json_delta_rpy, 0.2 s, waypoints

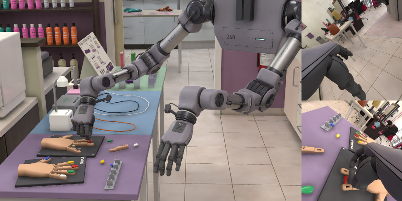R 468 -502 40, 1 1 -100, 93 38 1, 0, tips 15 38 109, 22 55 110, 5 44 73, -11 40 65, -27 37 58. L 675 18 138, 14 -4 -99, -99 -11 -13, 96, tips 15 12 123, 26 -105 124, 5 -106 125, -16 -106 122, -40 -102 103. Base. Camera 1730 704 739, -78 -55 -30, -57 82 -2

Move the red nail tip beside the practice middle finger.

{"right": {"position": {"x": 0.2, "y": -0.4, "z": 0.1}, "rotation": {"roll": -0.2, "pitch": -0.1, "yaw": -1.5}, "thumb": {"thumb_x": 0.1, "thumb_y": 0.0, "thumb_z": 0.1}, "index": {"index_x": -0.3, "index_y": 0.2, "index_z": 0.1}, "middle": {"middle_x": 0.0, "middle_y": 0.1, "middle_z": 1.5}, "ring": {"ring_x": -0.2, "ring_y": 0.2, "ring_z": 0.1}, "little": {"little_x": -0.2, "little_y": -0.3, "little_z": 1.2}}, "left": {"position": {"x": 0.7, "y": 0.0, "z": 0.3}, "index": {"index_x": 0.0, "index_y": 0.1, "index_z": 0.0}, "middle": {"middle_x": 0.0, "middle_y": 0.1, "middle_z": 0.0}}, "base": {"forward": 0.1, "left": 0.0, "turn_left": 0.0}}
